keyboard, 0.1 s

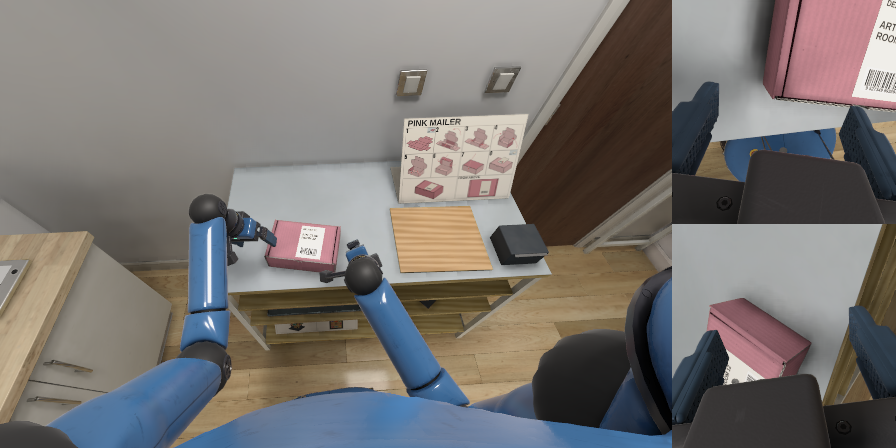R 70 739 381, 7 82 57, 39 51 -77, 94. L -228 741 446, 24 95 22, 97 -22 -12, 94. Base. Head -8 56. Camera 887, 0 83 56, 100 0 0

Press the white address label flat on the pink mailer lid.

R> d2 r1 w1 k1 q1 l1 L> a7 r1 x1
